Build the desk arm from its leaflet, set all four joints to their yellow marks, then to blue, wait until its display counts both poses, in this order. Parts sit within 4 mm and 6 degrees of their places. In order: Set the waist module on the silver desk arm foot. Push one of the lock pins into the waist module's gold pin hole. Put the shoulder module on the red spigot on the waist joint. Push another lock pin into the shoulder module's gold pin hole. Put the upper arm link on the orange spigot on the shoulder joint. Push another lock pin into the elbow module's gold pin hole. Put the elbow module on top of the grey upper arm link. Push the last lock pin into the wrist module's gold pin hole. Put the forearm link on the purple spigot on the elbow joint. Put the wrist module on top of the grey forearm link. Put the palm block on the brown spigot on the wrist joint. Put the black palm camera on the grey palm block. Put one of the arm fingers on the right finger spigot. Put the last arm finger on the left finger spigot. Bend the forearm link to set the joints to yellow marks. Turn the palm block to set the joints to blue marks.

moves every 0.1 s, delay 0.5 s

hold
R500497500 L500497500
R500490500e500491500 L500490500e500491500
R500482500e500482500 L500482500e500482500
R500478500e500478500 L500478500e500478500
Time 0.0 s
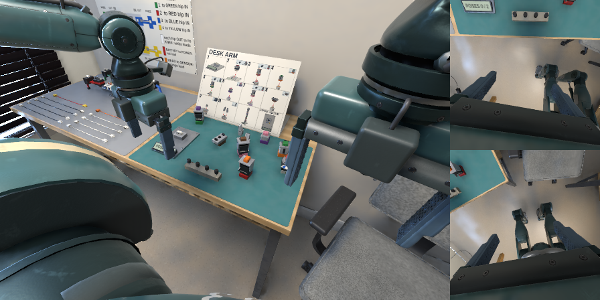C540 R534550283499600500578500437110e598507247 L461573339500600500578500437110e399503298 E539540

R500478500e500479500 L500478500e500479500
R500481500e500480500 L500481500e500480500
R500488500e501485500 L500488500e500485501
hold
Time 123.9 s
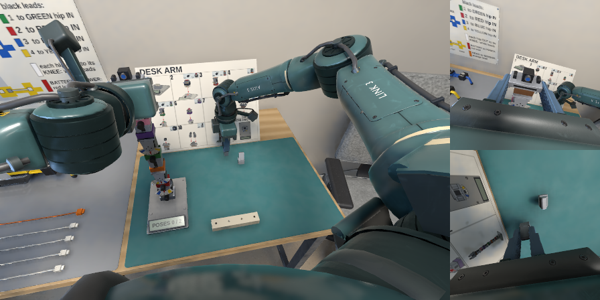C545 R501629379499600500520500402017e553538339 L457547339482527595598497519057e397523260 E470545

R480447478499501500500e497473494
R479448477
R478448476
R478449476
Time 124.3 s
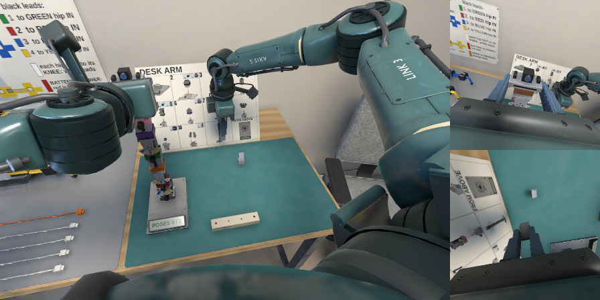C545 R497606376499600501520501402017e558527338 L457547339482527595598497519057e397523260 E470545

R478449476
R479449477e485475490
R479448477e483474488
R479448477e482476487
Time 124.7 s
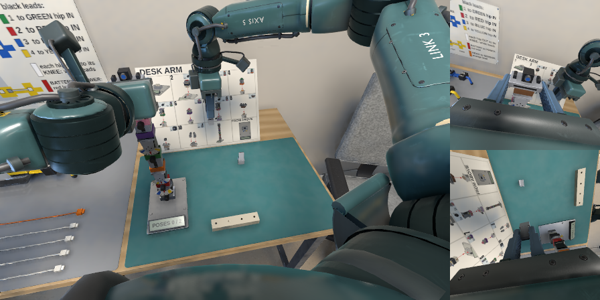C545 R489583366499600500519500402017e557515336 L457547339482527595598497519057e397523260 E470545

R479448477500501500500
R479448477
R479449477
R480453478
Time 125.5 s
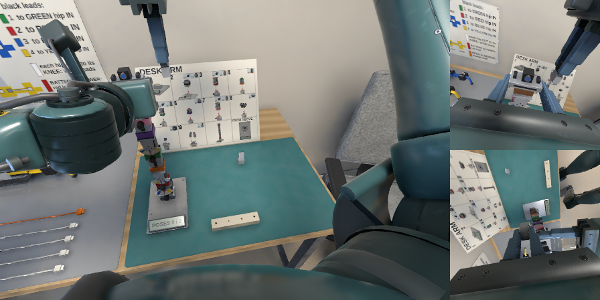C545 R471537346500600500519500402017e543494326 L457547339482527595598497519057e397523260 E470545

R498525499e505504505
R500517500
hold
hold
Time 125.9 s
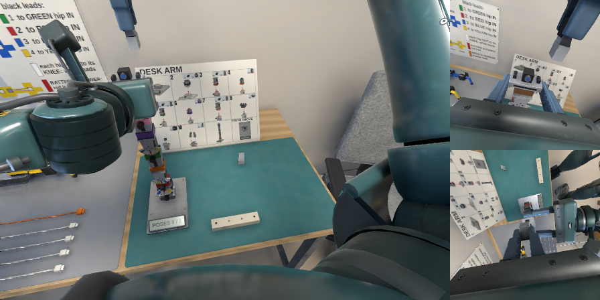C545 R463525338500600501519501402017e534488320 L457547339482527595598497519057e397523260 E470545

hold
R500501502499500500500
R500504502499500499500
R500505501
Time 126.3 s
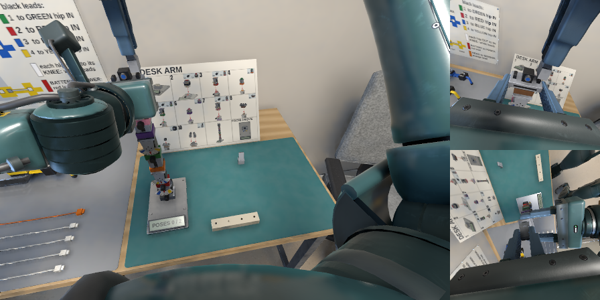C545 R462533337500600500519500402017e534490321 L457547339482527595598497519057e397523260 E470545

R500505500
R500505500
R500505500
hold
hold
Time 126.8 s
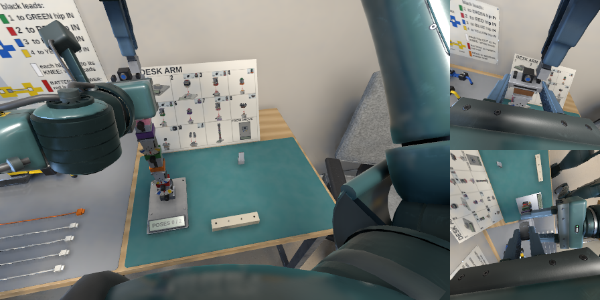C545 R462533337501600499519499402017e534490321 L457547339482527595598497519057e397523260 E470545

hold
R500503500
R500507500
R501510500
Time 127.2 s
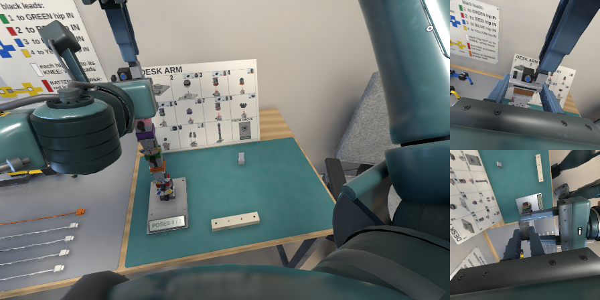C545 R462535337501600499519499402017e534491322 L457547339482527595598497519057e397523260 E470545

R501512500
R500513501
R499511502499500499500 L499500501
R499504502
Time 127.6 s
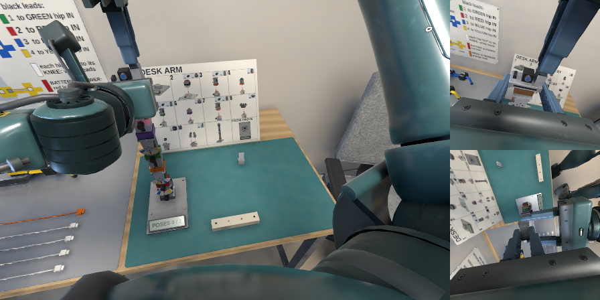C545 R462536337501600499519499402017e534491322 L457547339482527595598497519057e397523260 E470545

R499498501
R500497501
hold
R501497500
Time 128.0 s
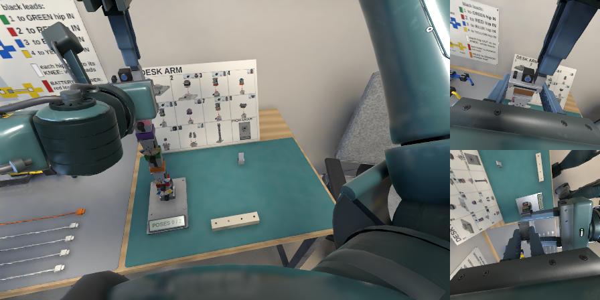C545 R462537337500600500519500402017e535491323 L457548339482526595598498519057e397523260 E470545

hold
R500500500
hold
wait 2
R500500500500500500510
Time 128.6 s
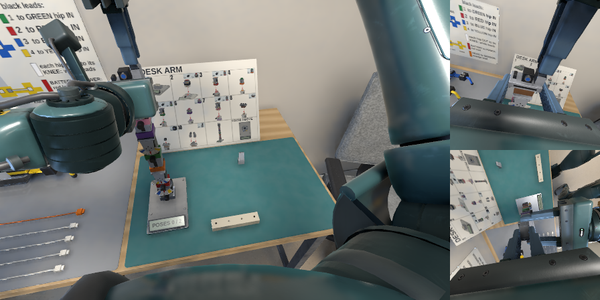C545 R462537337501600499519499402017e534491322 L457547339482527595598497519057e397523260 E470545

R500500500500500500509
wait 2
R500499500
R500490499
R501478499
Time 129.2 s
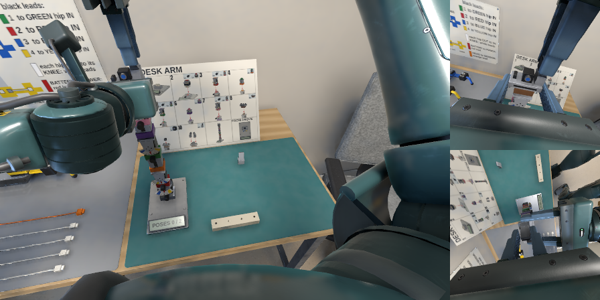C545 R462537337502600499519499402026e534491322 L457547339482527595598497519057e397523260 E470545

R502468501500496500500
R505464502500490500510
R512479506500488500500
R520502512500488500500
R526525518500485500500
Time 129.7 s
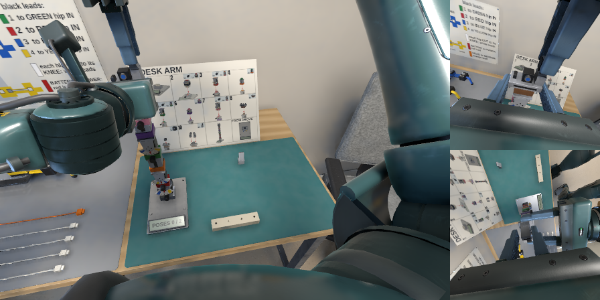C545 R462535337502600499519499402026e534491322 L457547339482527595598497519057e397523260 E470545

R529541520500481500500e535518517
R530550520500480499500e536522517
R530552519500480499500e534525516
R529552519500479500500e532526514
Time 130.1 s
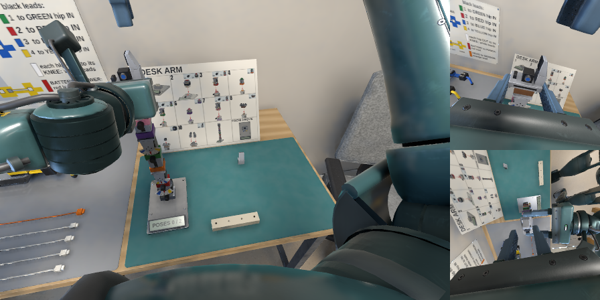C545 R465522339501600499530499405035e534488320 L457547339482527595598497519057e397523260 E470545

R529553519500479500500
R529552518500479500500
R529552518500479500500
R529552518500479499500
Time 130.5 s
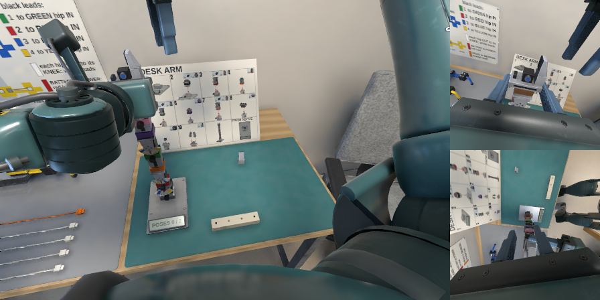C545 R477538346501600500554499416036e547495327 L457547339482527595598497519057e397523260 E470545

R529552518500480499500e522524502
R529552518501480500500e520523501
R529552519501479500500e519523500
R528553518500479500500
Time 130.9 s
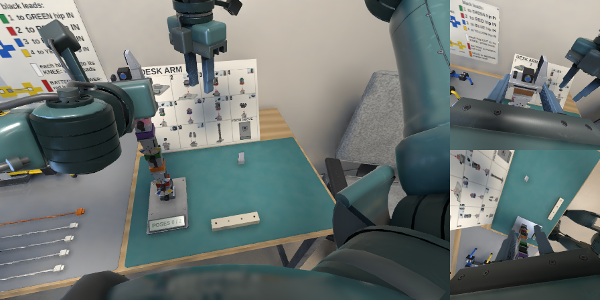C545 R489561354501600500578500437036e561508332 L457547339482527595598497519057e397523260 E470545

R526554516500479500500
R521556513500479499500
R517556511500480499500
R510549507501483500500
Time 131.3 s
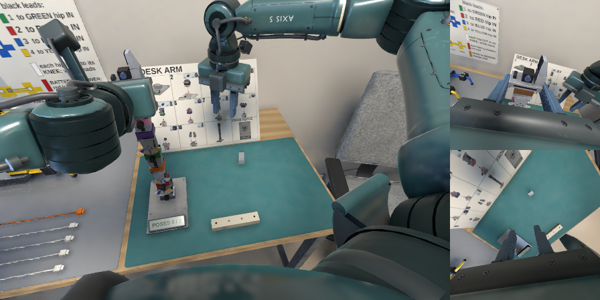C545 R502583362500600500593500464036e571519334 L457547339482527595598497519057e397523260 E470545

R504538503501488500500e495512502
R501522501500494500500
R500507500500498500500
R500500500
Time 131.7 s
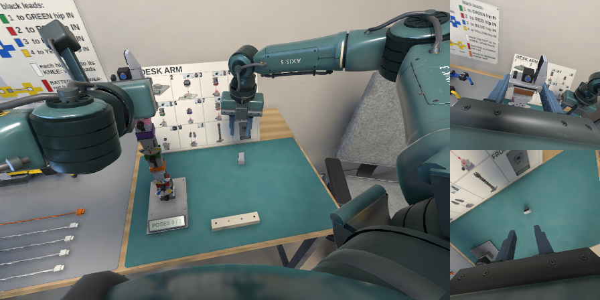C545 R513607369500600500600500495036e575530334 L457547339482527595598497519057e397523260 E470545

hold
hold
R498506500500502500500
R496513500500504501500
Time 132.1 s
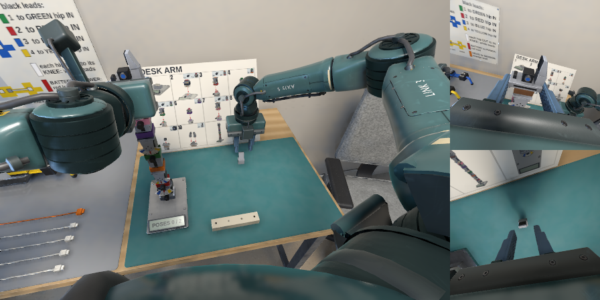C545 R516624371500600500599500514036e573537336 L457547339482527595598497519057e397523260 E470545

R497518500
R499518500500501500500
R500513500
hold
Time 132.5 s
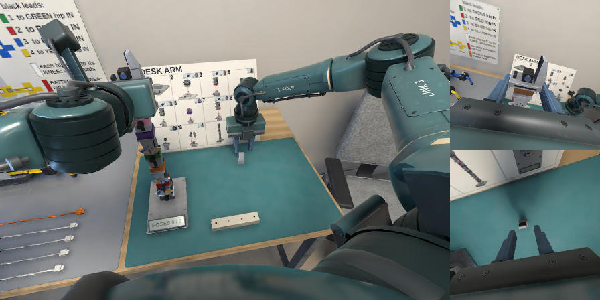C545 R515625371500600500599500514036e573537336 L457547339482527595598497519057e397523260 E470545

hold
R500500500500500500464
hold
hold
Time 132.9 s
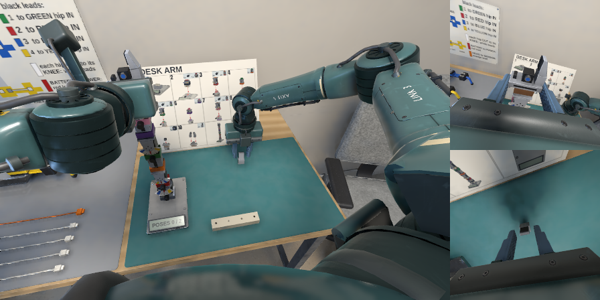C545 R514632371500600500599500511036e570540336 L457547339482527595598497519057e397523260 E470545

hold
hold
hold
hold
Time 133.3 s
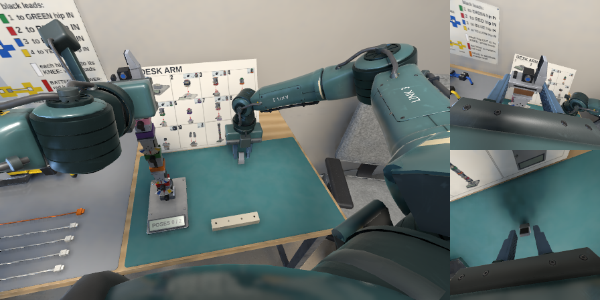C545 R514633371500600500599500511029e570540336 L457547339482527595598497519057e397523260 E470545

hold
R500485499500503500500
R500469499500506500500
R498455499500509500500
R497446498500513500500e511477495
R495441496500516500500e508474495
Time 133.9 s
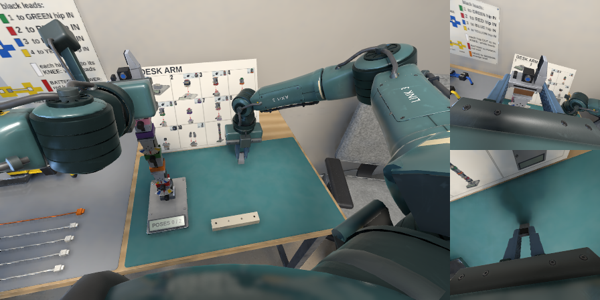C545 R514633371500600500599500511017e570540337 L457547339482527595598497519057e397523260 E470545

R493440495499516500500e505475495
R488439493499516500500e500476496
R484440491499516500500e494477498
R479442488500516500500e489476499
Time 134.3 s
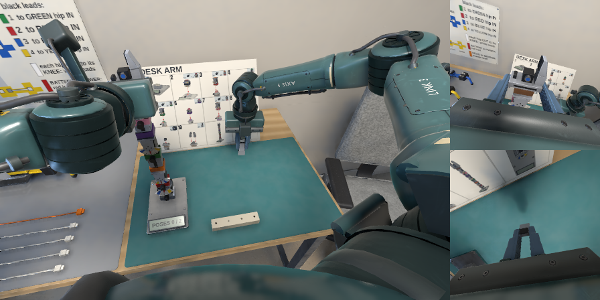C545 R514618371500600501600500500017e574536335 L457547339482527595598497519057e397523260 E470545

R475445485500516500500e485475499
R470448483500516501500e479475499
R468449482499516501500
R467450481499516500500
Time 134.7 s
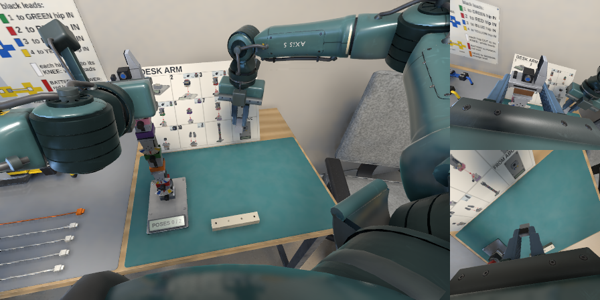C545 R510591368500600501597500476017e576524333 L457547339482527595598497519057e397523260 E470545

R466451480500516500500
R465451480500516500500
R466451480500516501500e467471489
R466451480500516501500
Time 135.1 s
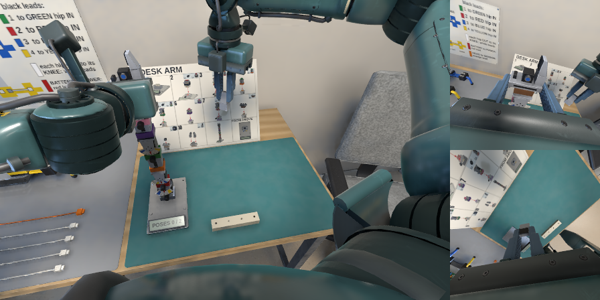C545 R499567362500600501588501453017e570514333 L457547339482527595598497519057e397523260 E470545

R467450481500516501500
R467450481500516500500
R467452481500516500500
R466454480500516501500
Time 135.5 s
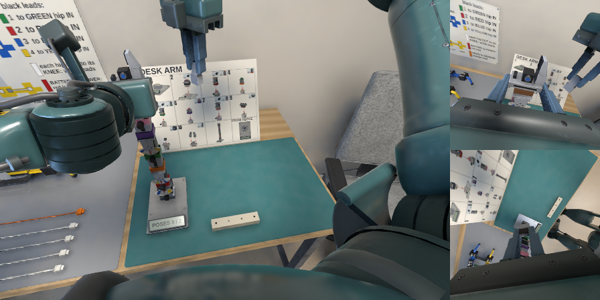C545 R484545353500600500574500433017e556503331 L457547339482527595598497520057e397523260 E470545

R466460480501515501500
R471483483501512500500
R476507486500511500500
R484532493500512501500e500505505
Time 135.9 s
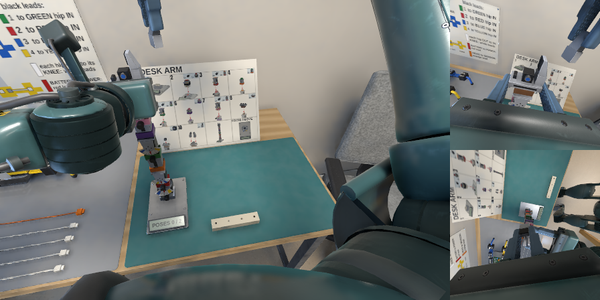C545 R469524345501600500555500417017e540492324 L457547339482527595598497520057e397523260 E470545

R491548498500513501500e512507513
R497547500499510500500
R499537501499507500500
R499520500
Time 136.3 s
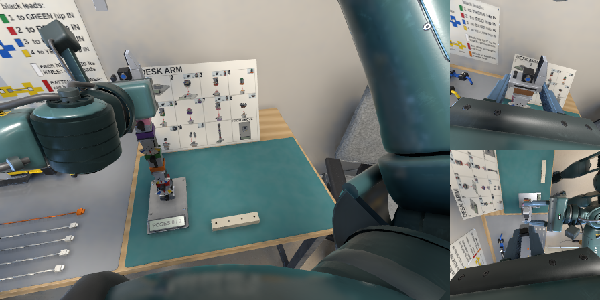C545 R456512336501600500536500407017e522486314 L457547339482527595598497519057e398523260 E470545

R500507500
hold
hold
R500502501499499498500
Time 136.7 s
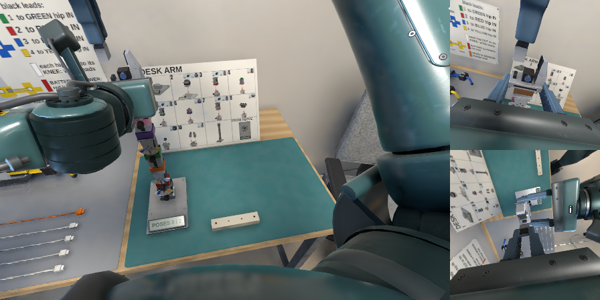C545 R452530334501600500520500402017e523489317 L457547339482527595598497519057e397523260 E470545

R500504502499498497500
R499506501499499498500
R500505500
R500505500
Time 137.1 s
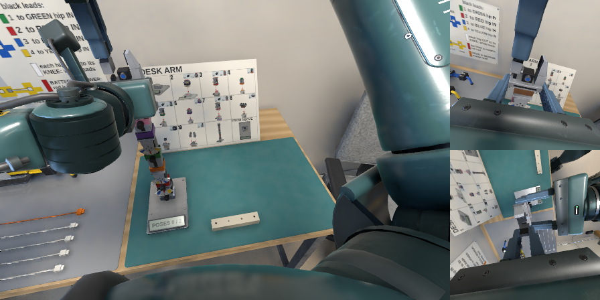C545 R452533335500600500519500402017e525491319 L457547339482527595598497519057e397523260 E470545

R500504500
R500503500
hold
hold
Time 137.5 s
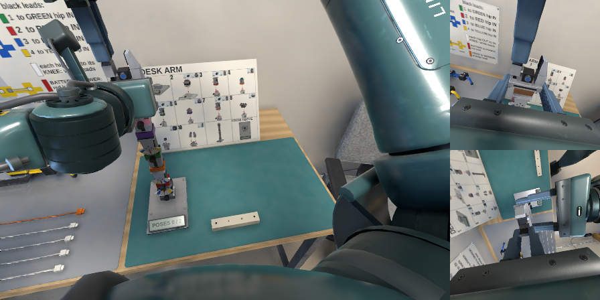C545 R452535335503600498520498402017e523492319 L457547339482527595598497519057e397523260 E470545

hold
R500503500
R500507500
R500509500
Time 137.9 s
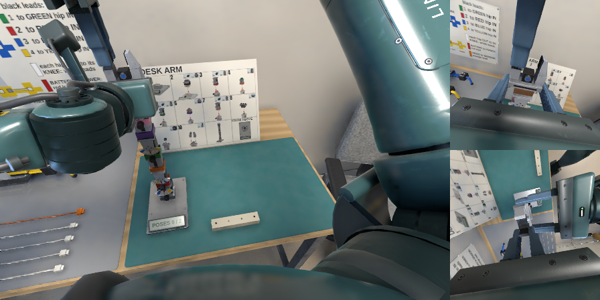C545 R452536335503600499520498402017e523492320 L457547339482527595598497519057e397523260 E470545

R500512500
R500513501
R500511501
R500504501
R500498501
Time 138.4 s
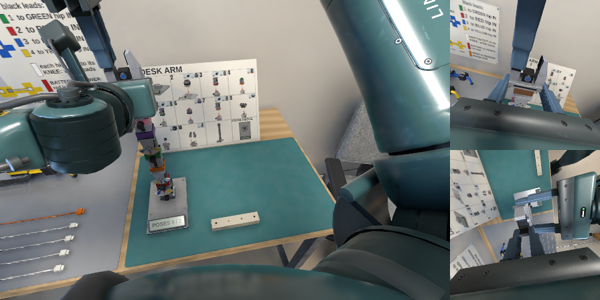C545 R452537335503600499520498402017e523493320 L457547339482527595598497519057e397523260 E470545

R499497501
hold
R500497499
hold
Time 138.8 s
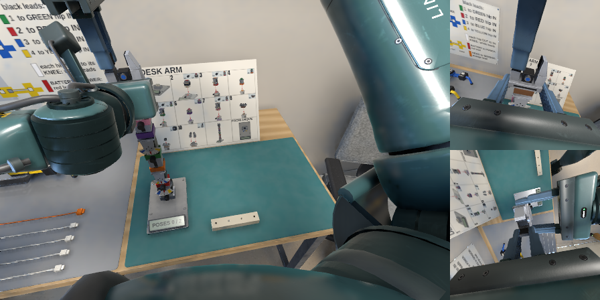C545 R452537335503600499520499402017e524493320 L457547339482527595598497519057e397523260 E470545

R500500500500500500500
hold
hold
hold
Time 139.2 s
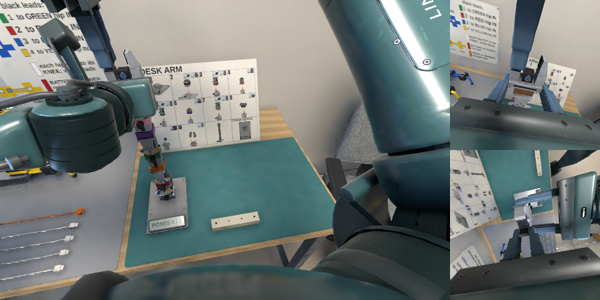C545 R452537335503600499520498402017e523493320 L457547339482527595598497519057e397523260 E470545

R500500500500500500510
R500500500500500500509
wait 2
R500499500
R500490499
R500478499
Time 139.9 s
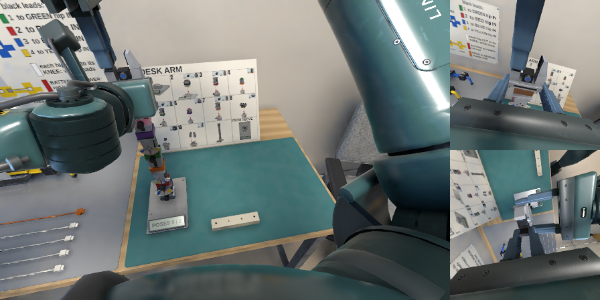C545 R452537335503600499520498402018e523493320 L457547339482527595598497519057e397523260 E470545

R502466497495507500500
R504458495490515498500
R507464494490515498500
R509475493492512498500
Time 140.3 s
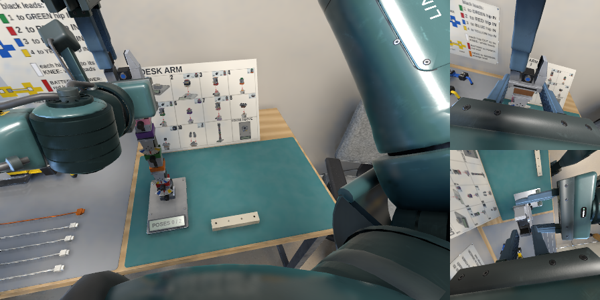C545 R452537335504600499520498402026e523493320 L457547339482527595598497519057e397523260 E470545

R511482493494510498500e500489490
R510484493494509498500e501482482
R512483492494510499500e503478478
R522492488491515499500
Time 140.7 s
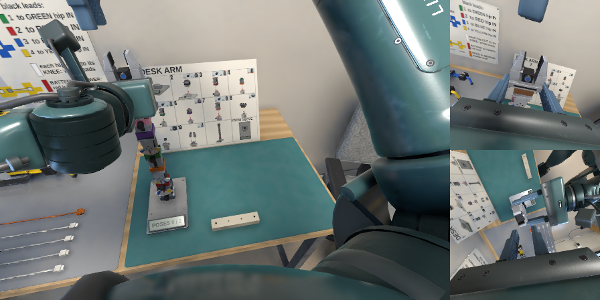C545 R454520334504599487504487401026e518490315 L457547339482527595598497519057e397523260 E470545

R535505482487520498500
R540520479484523497500 L499500500501500495500
R539531477483525496500e566503519 L496500499502500488500
R535538477483525496500e565517524 L493501499504500479500
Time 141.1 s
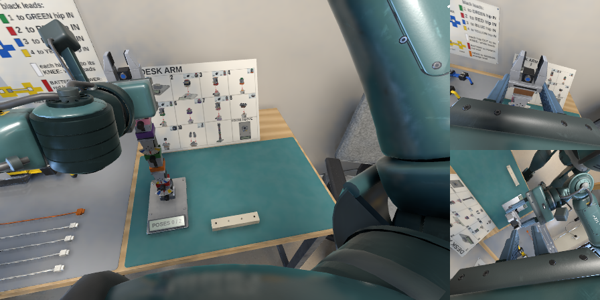C545 R458513331505597478490479403026e518486311 L457547339482527595598497519057e397523260 E470545

R532541479483525497500e563528524 L492502499505500473500
R529543480483526496500e559535522 L493503499505500474500
R527545480483526496500e556539517 L494503499504500479500
R525547480483526496500e555544512 L497502499502500487500
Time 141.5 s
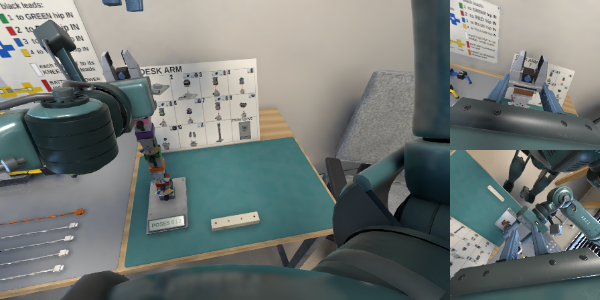C545 R472517323500591459460463416026e536479311 L456547339483527595598492519057e396523259 E470545

R524548481483525496500e553550507 L499501500
R522548482483525497500e550553501 L500500500500500499500
R519548482484525497500e547554494
R517549482484526496500e543555487
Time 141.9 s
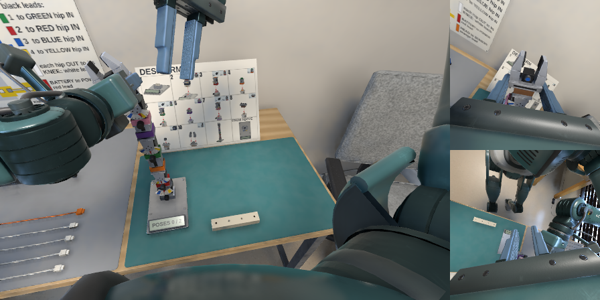C545 R486535313485580441430449449026e563490321 L453548338492524597588456518057e390534254 E470545

R515550483483526496500e539551480
R512551483484525496500e536543475
R510553483484525496500e529535474
R505553483484525496500e522524476
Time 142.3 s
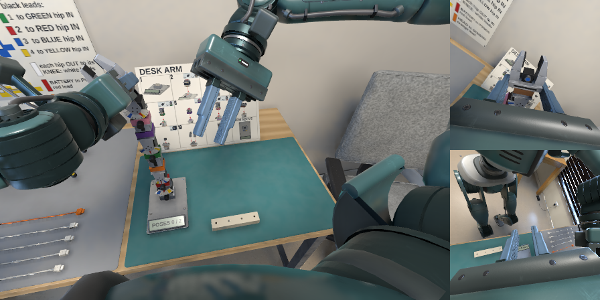C545 R496555305464565432416446493026e586510324 L452548338494523597584449517057e388537252 E470545

R500553483485525495500
R492551483485524495500
R485547483485524496500
R481538486488521497500
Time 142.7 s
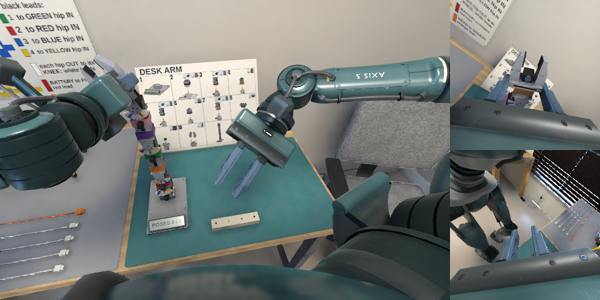C545 R502577297442551437419456539026e604532316 L452548338494523597584449517057e388537252 E470545

R479524491492516497500
R477515493493513497500
R476512494493512498500
R475511494493512498500
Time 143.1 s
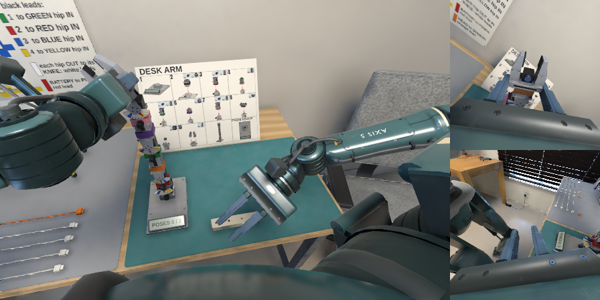C545 R500599289423541451439475575026e609540311 L452548338494523597584449517057e388537252 E470545

R472507494493512498500
R474502496494510499500
R485500499
hold
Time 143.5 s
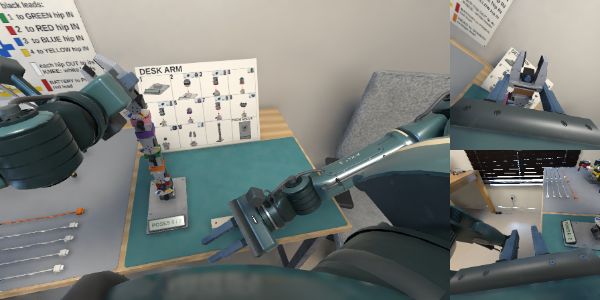C545 R491609284415539465458490590026e602548318 L452548338494523597584449517057e388537252 E470545

hold
hold
L500500500500500500521
hold
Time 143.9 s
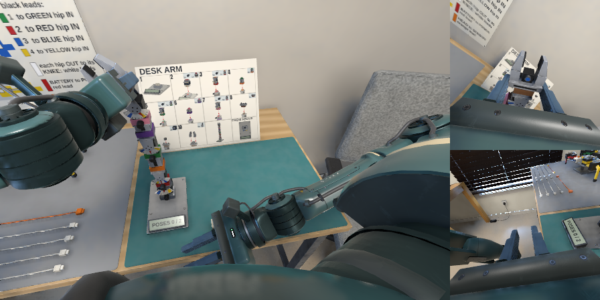C545 R480612282411538475473500596026e596563318 L452548338494523597584449517057e388537252 E470545

hold
hold
hold
hold
L500500497
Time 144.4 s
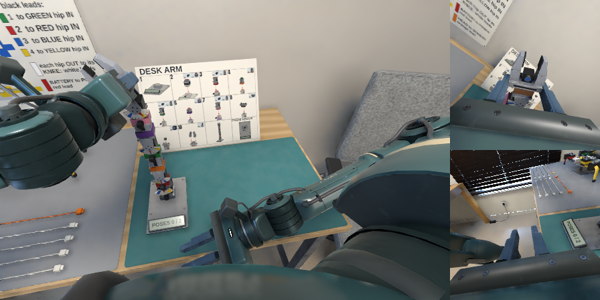C545 R480611283411538475473500596026e596564318 L452548338494523597584449517062e388537252 E470545

L501497488
L501496480
L502496478499500501500e497494495
L504503480498500505480e498492498
L507518483496501513500e504494505
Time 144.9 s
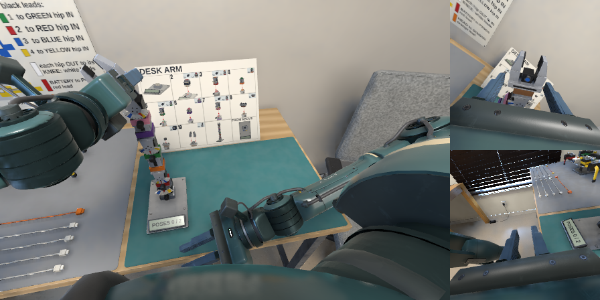C545 R480611283411538475473499596026e596564318 L452548338494523597584449517078e388537252 E470545

L510534487493501521500e512497515
L512543493491501526500e521499524
L511543500491502526500e521500524
L506533508493501521500e519499520
